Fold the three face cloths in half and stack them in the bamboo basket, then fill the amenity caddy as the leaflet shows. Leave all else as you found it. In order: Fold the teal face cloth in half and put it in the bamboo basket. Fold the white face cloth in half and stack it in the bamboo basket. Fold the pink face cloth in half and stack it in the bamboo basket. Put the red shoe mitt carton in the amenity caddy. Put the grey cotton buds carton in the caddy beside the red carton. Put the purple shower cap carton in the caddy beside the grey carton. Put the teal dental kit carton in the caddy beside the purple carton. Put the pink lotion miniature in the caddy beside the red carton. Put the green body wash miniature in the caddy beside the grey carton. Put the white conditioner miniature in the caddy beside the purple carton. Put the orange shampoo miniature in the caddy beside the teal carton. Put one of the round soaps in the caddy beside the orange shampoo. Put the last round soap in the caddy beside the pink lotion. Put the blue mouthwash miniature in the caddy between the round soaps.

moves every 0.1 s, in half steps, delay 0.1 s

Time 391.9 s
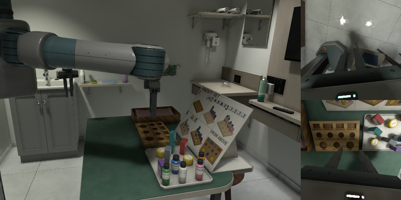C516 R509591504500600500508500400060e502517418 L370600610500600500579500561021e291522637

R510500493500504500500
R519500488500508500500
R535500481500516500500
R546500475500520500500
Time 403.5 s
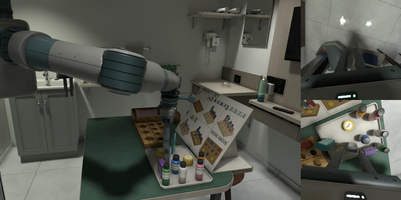C516 R525609456500600500473500404054e487520382 L371600609500600500579500561021e291522637

R499538499
R497522500
R499508499500502500500
R499502499
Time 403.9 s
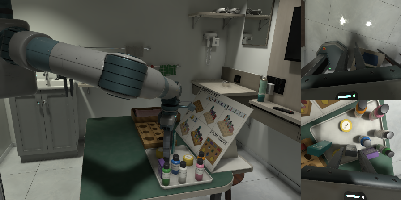C516 R525616455500600500473500404054e487522383 L371600610500600500579500561021e291522637

hold
hold
R497498500500500500496
hold
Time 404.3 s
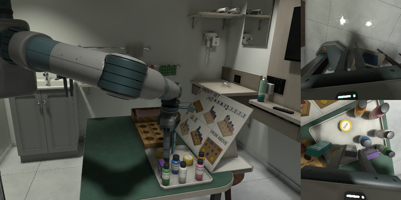C516 R525616455500600500472500404052e487522383 L371600610500600500579500561021e291522637

R497498500500500500496
R499498499
R499498499500500500496
hold
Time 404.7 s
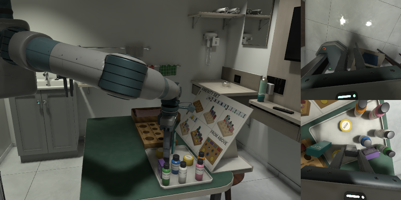C516 R525616455500600500472500404042e487522383 L371600610500600500579500561021e291522637

R499498499500500500496
hold
R499498499500500500496
hold
hold
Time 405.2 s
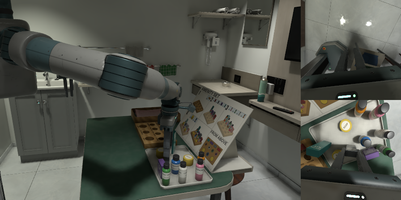C516 R525616455499600500472500404039e487522383 L371600610500600500579500561021e291522637

hold
R499486499
R499472499
R499452499501498499500
R494442503501494499500
R485446524500484500500
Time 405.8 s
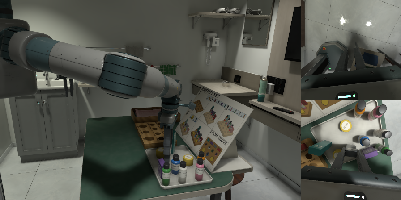C516 R525611455500600500473500404039e487520382 L371600610500600500579500561021e291522637

R476460549500476500500
R472476573499472501500e530498550
R476488584500472500500e534502563
R477494588500474500500e536504570
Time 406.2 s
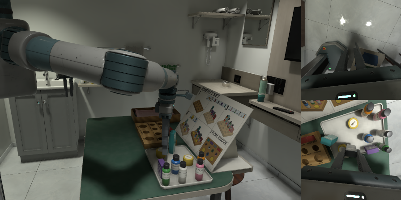C516 R521605464500600500486500401039e490520388 L371600609500600500579500561021e291522637

R478498587500474500500
R478498587500476500500
R480498585500478500500
R483498588501480499500
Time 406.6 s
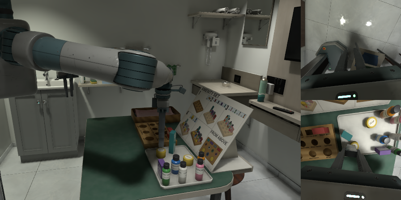C516 R518604479500600500501500400039e496521400 L371600610500600500579500561021e291522637

R486498588501482499500
R490500589501484499500
R495502589500486500500e522504590
R504502589500486500500
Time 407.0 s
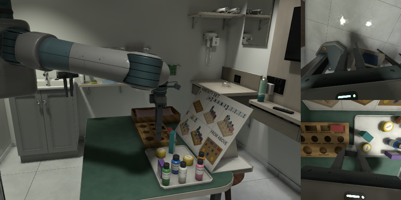C516 R516605495500600500512500401039e500523414 L371600610500600500579500561021e291522637

R511502587501486499500
R518504586501486499500
R525504584501488499500
R536504575
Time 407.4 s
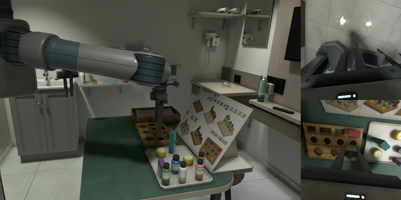C516 R518606510500600500520500402039e503524430 L371600610500600500579500561021e291522637

R546502565
R548506551
R542510537
R527516520
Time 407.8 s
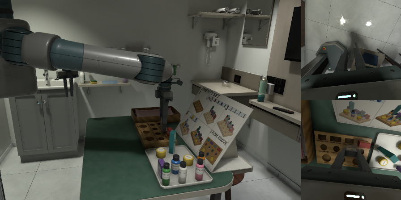C516 R526607521499600499522500403039e503525441 L371600610500600500579500561021e291522637

R513518507
R503514500
R500508497
hold
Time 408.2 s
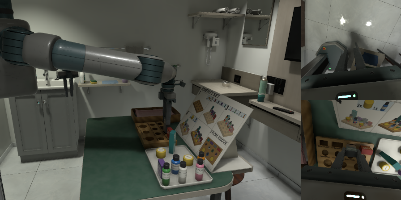C516 R528610523500600500522500403039e502527443 L370600610500600500579500561021e291522637

hold
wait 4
R498498496
hold
hold
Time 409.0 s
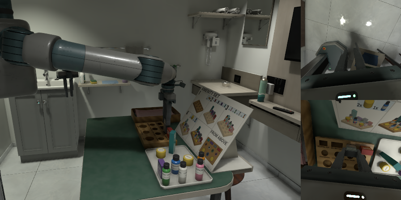C516 R528610523500600500522500403039e502527443 L370600610500600500579500561021e291522637

hold
R499500499
R499504499
R499508499
R500510497
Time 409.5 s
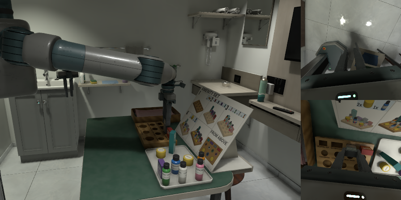C516 R528611523500600500522500403039e502528443 L370600610500600500579500561021e291522637

hold
hold
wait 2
R499504499e500498508
R499512499
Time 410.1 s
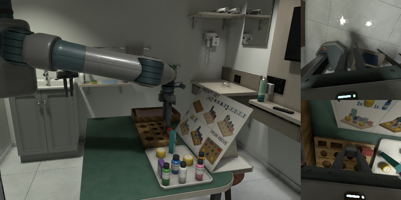C516 R529612523500600500522500403039e502528443 L370600610500600500579500561021e291522637

R499514499
R500514497
R500512497
R500508497
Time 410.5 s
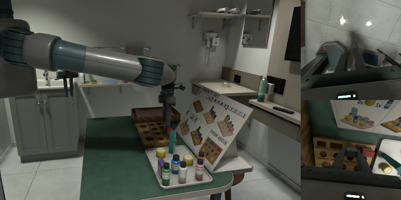C516 R529614523500600500522500403039e502529444 L370600610500600500579500561021e291522637

R499504499
hold
hold
hold
R499498499501500501510
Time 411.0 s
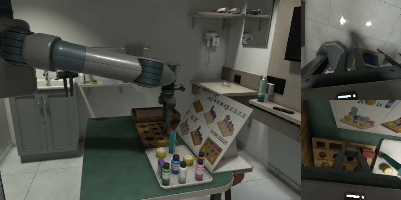C516 R529615523500600500522500403039e502529444 L370600610500600500579500561021e291522637

R499496499501500501509
hold
hold
hold
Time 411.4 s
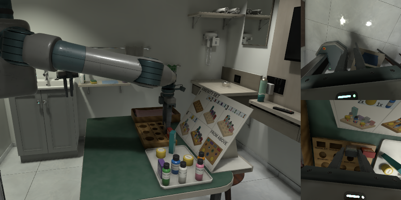C516 R529615523500600500522500403048e502529444 L370600610500600500579500561021e291522637

hold
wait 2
R498484496
R498468496
R494448492500502500500
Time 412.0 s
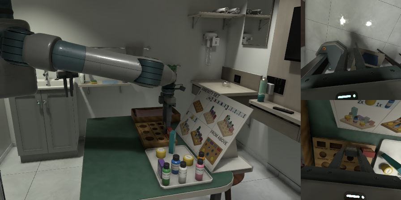C516 R529613523500600500522500403048e502528443 L371600610500600500579500561021e291522637

R488438483500506500500
R471444461500514500500
R453460439500520500500e502476433
R445476421500528500500
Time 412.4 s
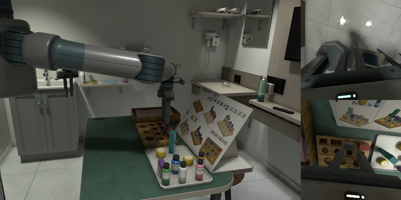C516 R524604518500600500516500401048e503524436 L370600610500600499579500561021e291522637

R449486414500532500500
R456494412499538501500
R464498413500544503500
R471498415500546503500
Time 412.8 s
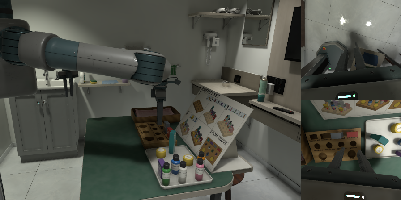C516 R517602504501600500494500400048e501522420 L370600610500600500579500561021e291522637

R475498416499548501500
R481496416499546501500
R483498416499546501500
R489498415500546500500
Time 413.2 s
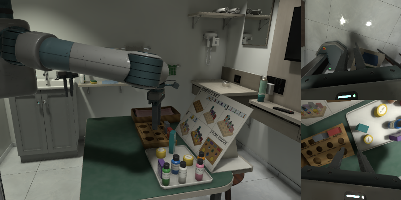C516 R513602489500600500466500406048e498522406 L371600610500600500579500561021e291522637

R492500418500548500500e475488430
R498498418500548500500
R500498418499546501500
R500500418501546501500
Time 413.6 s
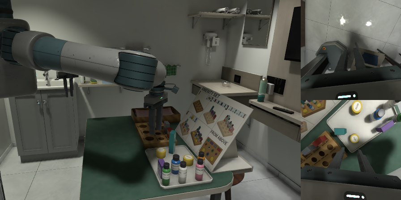C516 R513602475500600500441500419048e493520393 L371600610500600500579500561021e291522637

R502500416501546501500
R503500418500548500500
R505500416499548501500
R508502416499546501500
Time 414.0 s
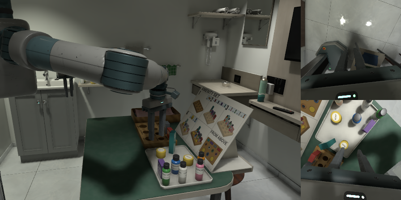C516 R513602461500600500421500439048e487519382 L371600609500600500579500561021e291522637

R509504415500546500500
R512506415500544500500
R513508416499542499500
R513516425499534499500
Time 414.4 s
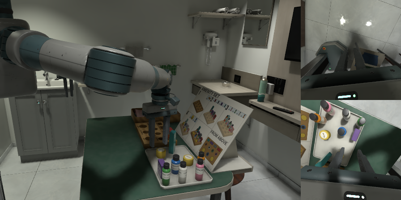C516 R515604447500600500407500462048e479517372 L371600609500600500579500561021e291522637

R514522436500526500500
R511524450500518500500
R509520464500514500500
R505512480
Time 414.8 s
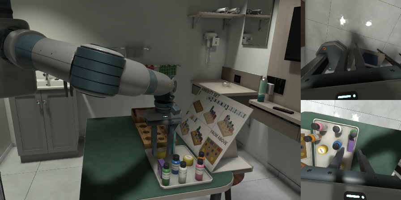C516 R518608437500600500403500475048e475517367 L371600609500600500579500561021e291522637

hold
R498500496
hold
hold
hold
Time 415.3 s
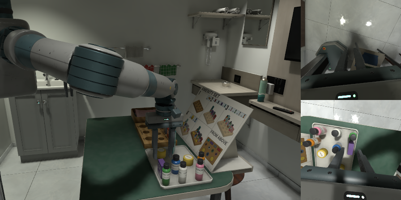C516 R518609436500600500403500476048e475517366 L371600609500600500579500561021e291522637

hold
R499498501
R497498503
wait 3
R497506500500500500496
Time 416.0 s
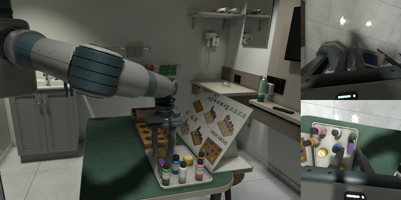C516 R518609436500600500403500476048e475517367 L371600609500600500579500561021e291522637

R497518500
R499532499500500500496
R499542499
R499546499500500500496
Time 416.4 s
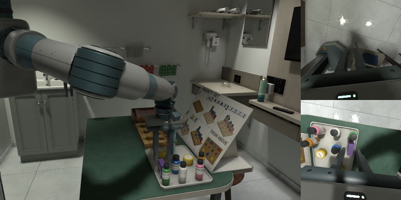C516 R518613436500600500403500476040e476518368 L371600609500600500579500561021e291522637

R497544500
R497534500
R499524499
R499512499
